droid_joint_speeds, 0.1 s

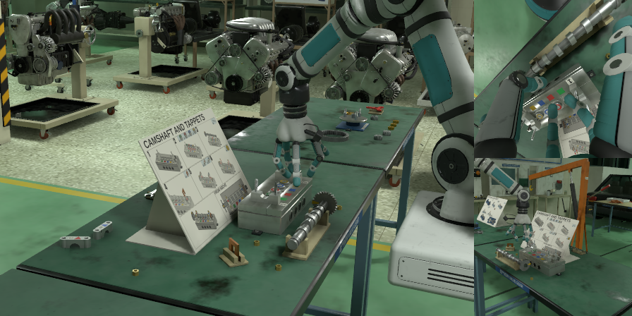R joints 30 24 105 -9 54 -23, 485 -281 161, -9 -9 -99, 100 -4 -9, 43, tips 0 -30 146, 113 -37 129, 17 24 147, -18 24 147, -113 -37 129. Torso joints 658. Base. Camera 7 1275 674, 37 -88 -29, -92 -39 3

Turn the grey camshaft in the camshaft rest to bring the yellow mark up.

[-0.13, 0.58, -0.28, -0.19, 0.53, -0.03, 0.73, 0.000, 0.000, 0.000, 0.000, 0.000, 0.000, 0.000, 0.000, 0.000, 0.000, 0.000, 0.000, 0.000, 0.000, 0.000, 0.001, 0.000, 0.000, 0.00]
